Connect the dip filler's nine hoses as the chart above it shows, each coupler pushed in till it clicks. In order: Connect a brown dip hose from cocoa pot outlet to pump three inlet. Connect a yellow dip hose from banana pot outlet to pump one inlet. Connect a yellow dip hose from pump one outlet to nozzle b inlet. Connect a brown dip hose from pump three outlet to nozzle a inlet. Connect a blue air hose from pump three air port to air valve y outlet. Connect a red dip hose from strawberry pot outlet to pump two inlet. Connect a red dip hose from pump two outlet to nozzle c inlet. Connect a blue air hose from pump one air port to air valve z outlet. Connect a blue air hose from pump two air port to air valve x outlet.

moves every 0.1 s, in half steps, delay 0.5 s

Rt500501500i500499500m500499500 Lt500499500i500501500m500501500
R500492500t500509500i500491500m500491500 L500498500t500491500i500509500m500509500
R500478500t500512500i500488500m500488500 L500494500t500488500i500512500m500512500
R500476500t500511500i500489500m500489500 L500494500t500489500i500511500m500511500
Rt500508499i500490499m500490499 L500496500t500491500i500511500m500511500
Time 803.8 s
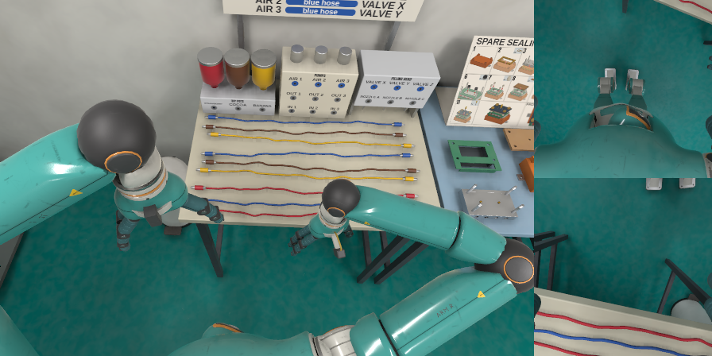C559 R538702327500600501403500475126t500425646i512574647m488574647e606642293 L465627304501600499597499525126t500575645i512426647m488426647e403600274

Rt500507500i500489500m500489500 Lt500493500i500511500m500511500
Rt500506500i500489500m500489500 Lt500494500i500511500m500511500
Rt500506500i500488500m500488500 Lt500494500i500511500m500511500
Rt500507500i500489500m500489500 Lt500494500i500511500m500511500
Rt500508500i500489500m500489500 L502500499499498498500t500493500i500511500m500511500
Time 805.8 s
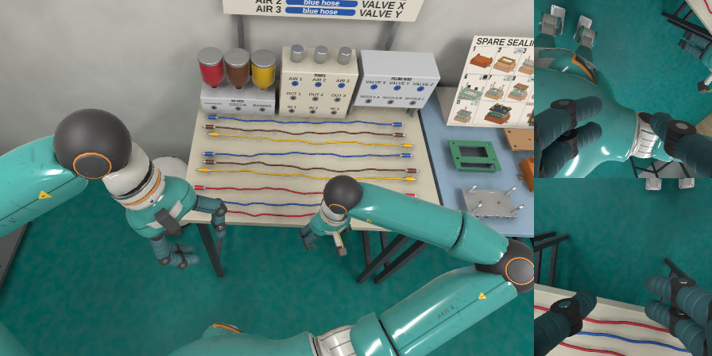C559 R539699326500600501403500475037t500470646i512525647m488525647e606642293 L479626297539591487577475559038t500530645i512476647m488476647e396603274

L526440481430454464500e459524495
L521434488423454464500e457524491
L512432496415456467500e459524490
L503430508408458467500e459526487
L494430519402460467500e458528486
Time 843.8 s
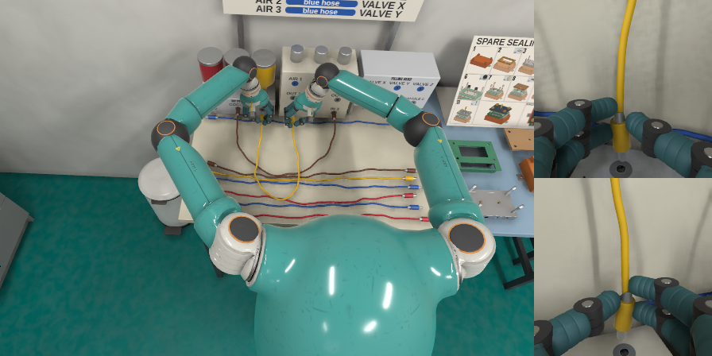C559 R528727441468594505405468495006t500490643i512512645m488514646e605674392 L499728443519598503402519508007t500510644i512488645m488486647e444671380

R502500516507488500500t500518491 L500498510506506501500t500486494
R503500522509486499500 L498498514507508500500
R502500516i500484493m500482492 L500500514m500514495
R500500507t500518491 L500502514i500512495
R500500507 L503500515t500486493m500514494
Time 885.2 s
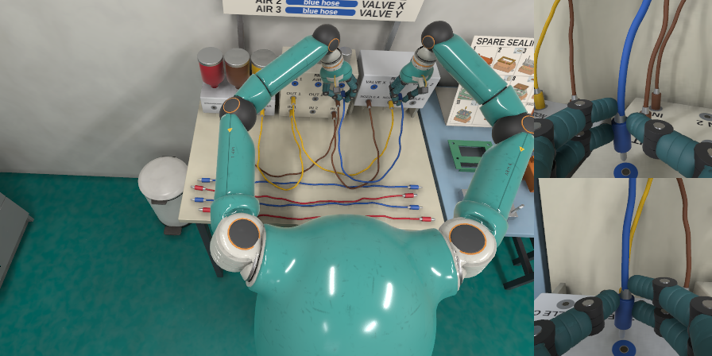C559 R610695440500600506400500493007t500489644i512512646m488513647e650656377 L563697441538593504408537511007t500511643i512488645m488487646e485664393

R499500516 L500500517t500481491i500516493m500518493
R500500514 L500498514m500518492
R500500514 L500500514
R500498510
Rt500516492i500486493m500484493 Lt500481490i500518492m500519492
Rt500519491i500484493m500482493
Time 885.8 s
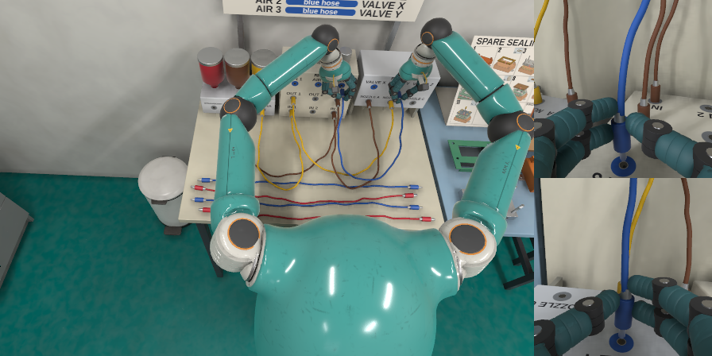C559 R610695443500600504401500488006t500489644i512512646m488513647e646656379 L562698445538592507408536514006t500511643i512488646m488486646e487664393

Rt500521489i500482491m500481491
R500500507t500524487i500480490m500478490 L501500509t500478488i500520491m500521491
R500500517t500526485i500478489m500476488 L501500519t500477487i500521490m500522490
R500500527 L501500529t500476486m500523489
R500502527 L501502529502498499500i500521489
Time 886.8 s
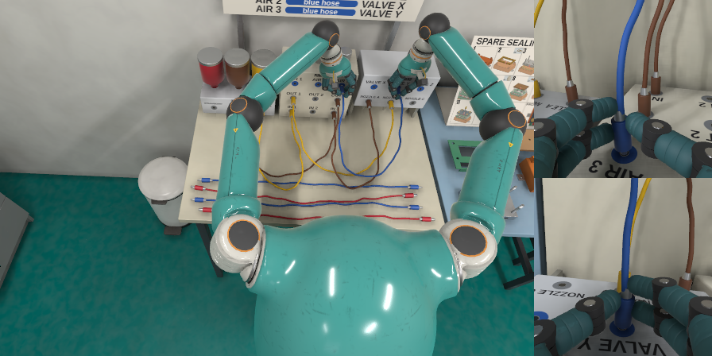C559 R610695446500600503401500488005t500490644i512512646m488513647e643656381 L563697447537593506408536514006t500510643i512488646m488487646e490663393

R500504497 L500502510
L500502510
Rt500521489i500481491m500480491
Rt500520489i500482491
Rt500524486i500478489m500477489
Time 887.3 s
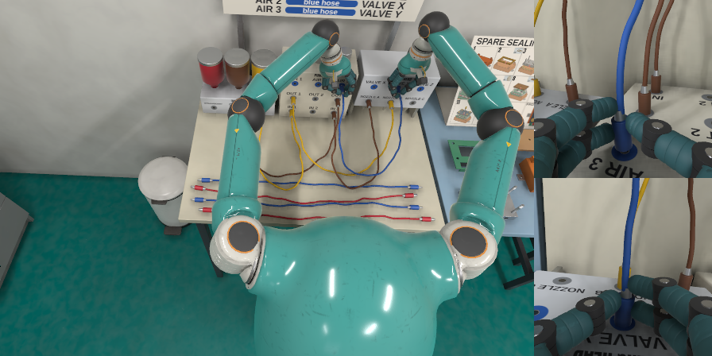C559 R610694447500600504401500488005t500490644i512512646m488513647e643656381 L562697447538592506408536514006t500510643i512488646m488487646e490663393

R501502504t500526485m500476488 L500502514
R500502507 L501502519
R500502510t500523487i500479490m500478490 L501502522
Rt500518490i500484492m500482492 L500502524
Rt500519490i500483492m500481492
Rt500522488i500480490m500479490
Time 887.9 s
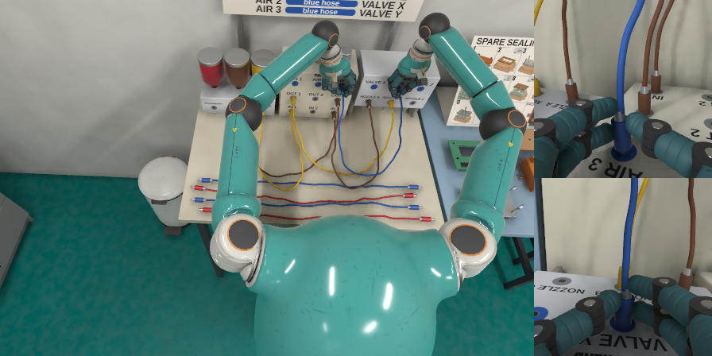C559 R610695447500600505401500488005t500490644i512511646m488513647e643656381 L562697447538592507408537514006t500510643i512488646m488487646e489663393

R501504504t500524486i500478489m500477489 L500504514
R501504502t500526485i500477488m500476488 L499504508
L500502507
Rt500523487i500479490m500478490
R500502503t500525485i500477488m500476488
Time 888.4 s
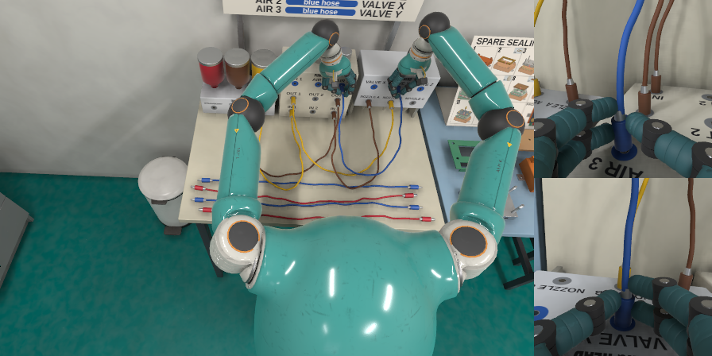C559 R610694447500600504401500488005t500490644i512512647m488513647e642656381 L562697447538593506408536514006t500510643i512488646m488487646e491663393

Rt500523486i500479489m500477489
Rt500518491i500483492m500482492 Li500521490m500522490
L501502504t500484491i500514493m500516493
L501502502t500499499i500501498m500502498e496496501
Rt500519490m500481492 Lt500510502i500492500m500493500e498494501
Rt500522488i500480490m500479490 Lt500512503i500491501m500492501
Rt500524486i500478489m500477489 Lt500512502i500490501m500492501
Rt500526485i500477488m500476488 L500502500t500506501i500495501m500496501
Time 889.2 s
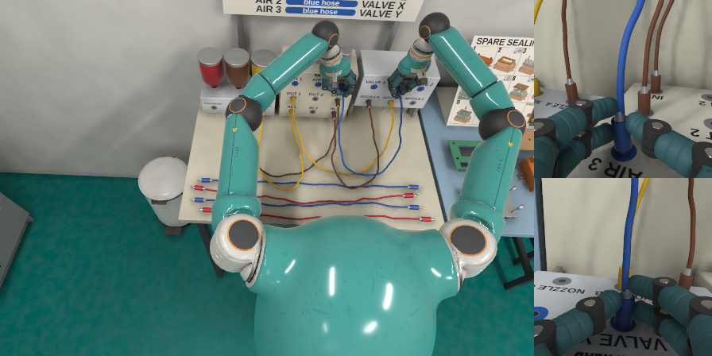C559 R610695447500600504401500488005t500490644i512512647m488513647e643656381 L562697447538592507408536514006t500510643i512488646m488487646e489663393

Lt500501500i500499500
hold
L500500500
hold
Lt500496500i500504500m500505500
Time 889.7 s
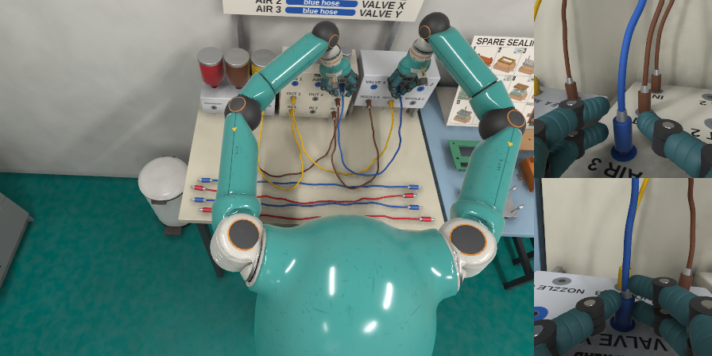C559 R610695447500600504401500488005t500490644i512512647m488513647e643656381 L563698447538592508408537514024t500521645i512480646m488480647e488663393

Lt500495500i500505500m500506500
Lt500495500
Lt500495500i500505500m500506500
Lt500495500i500505500m500506500
Lt500495500i500505500m500506500
Lt500495500i500505500m500501499
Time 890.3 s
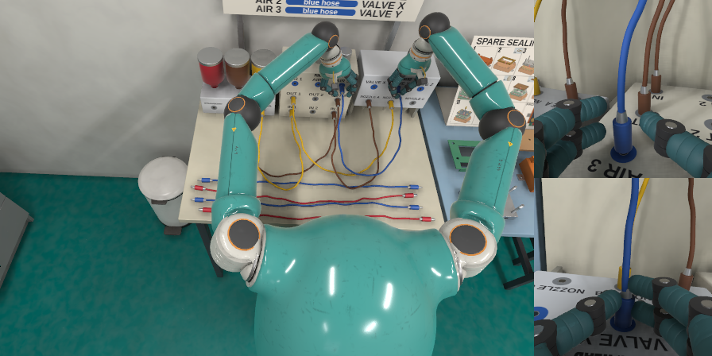C559 R610695447500600504401500488005t500490644i512512647m488513647e643656381 L562698447538592508408537514024t500521646i512480646m488480647e488663393

Lt500500499i500505500m500501499
Lt500501499i500505500
Lt500497499i500501499m500502499
Lt500485495i500508496m500511496
Lt500475488i500516492m500519492
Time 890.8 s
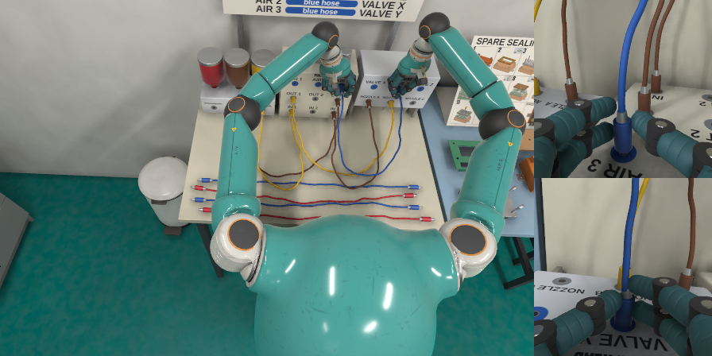C559 R610695447500600504401500488005t500490644i512512647m488513647e643656381 L562698447538592508408537514011t500515646i512487647m488487648e488663393

L500500503t500469482i500523488m500524488
R501502504 L500500510
R500502507 L500498517i500522489
L501498522
R500502510 L501498522
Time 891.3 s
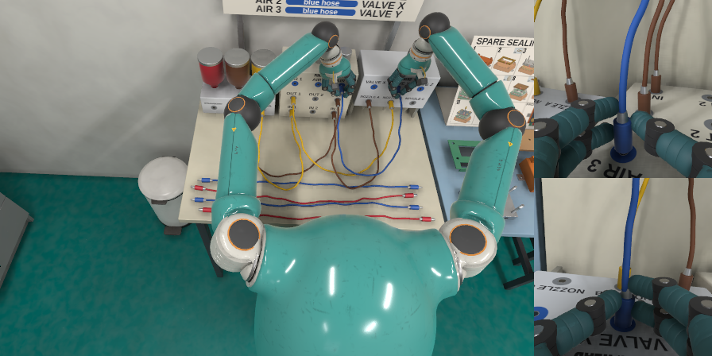C559 R610695447500600504401500488005t500490644i512512647m488513647e643656381 L562698447538592508408537513008t500513646i512489646m488487647e488663393

Lm500523489
R500502507
R501504504 L499498506
R501504502e507494495 L499498498
L499500498
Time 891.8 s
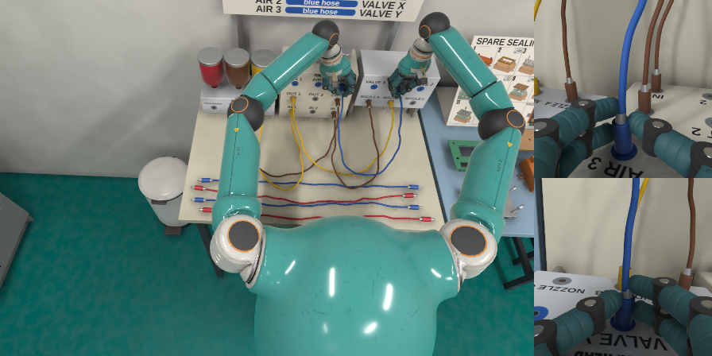C559 R610694447500600504401500488005t500490644i512512647m488513647e642656381 L563698449538592507408536514006t500512645i512490646m488488646e491662393

R500502503
R500502503
hold
Rt500525485 Lt500472483i500521489m500523489
R500502500t500516491i500485492m500484492 L500500500t500480489i500513493m500515493
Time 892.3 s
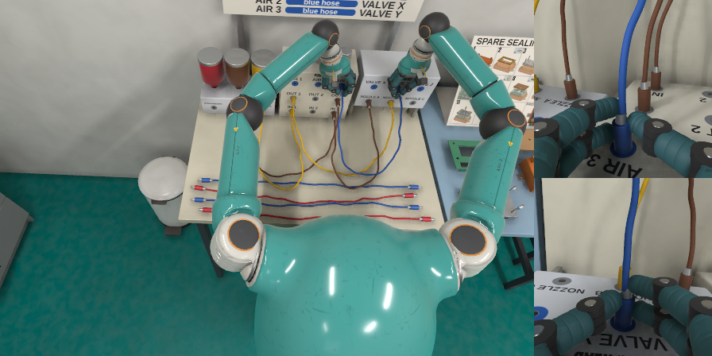C559 R610695447500600504401500488005t500491644i512512647m488513647e643655381 L562698448538592507408537513006t500512645i512490646m488488646e490663393

R500500500t500499499i500500498m500499498 L501502502t500498497i500498498m500501498
Rt500487502i500510500m500509500 Lt500511500i500488500m500490500
R502496499t500485502i500512500m500511500 L499496498t500513501i500486501m500489500
R500474490t500484502i500512501m500511501 L489476488t500514502i500486502m500488501
R501450477500504500500t500493500i500506500m500505500 L475454476498498501500t500507501i500494501m500494501
R504452458500514500500t500498500i500501500 L454450459497486502500t500501500m500499500
R511472443500526500500t500501500e543478467 L439462445495476503500i500501500m500501500e416482489
R515492438498534501500t500501500e551476458 L433478440492468503500
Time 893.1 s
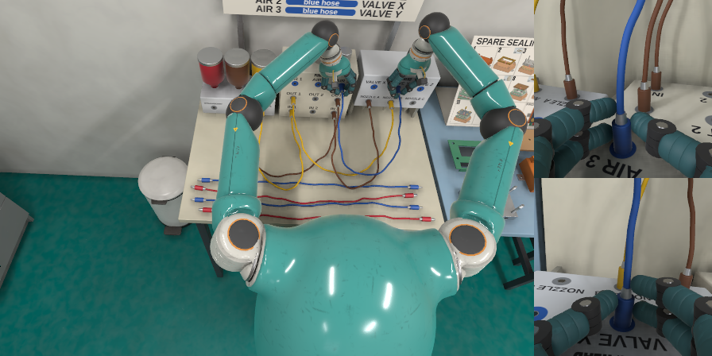C559 R610694447500600504401500488020t500481645i512518646m488519646e643655381 L562698448538592507408537514021t500519645i512482645m488481646e489663393

R513504439498536501500t500501500 L434492442491466504500
R515514442498536501500 L433504447489466505500
R515514445498536501500 L434508449489466505500
R514514448498536501500 L435512450489466505500
R514512448498536501500 L434516452492466506500
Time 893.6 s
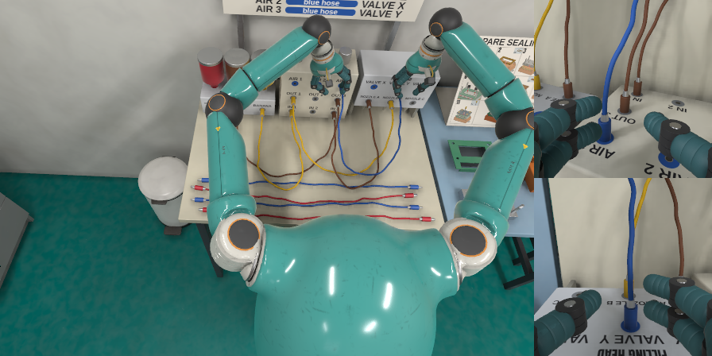C559 R612685436500600505400500504032t500475645i512524646m488524647e652649374 L550687437535593511406535498032t500525645i512476647m488476646e473658391

R514512448498536501500 L435516453492466506500
R514512448498536501500 L435516453492464506500
R514514448498536501500 L435516453491464504500
R513514449498536501500 L435516453489466505500e443492462
R513514449500538500500 L435516453490466507500e447488460
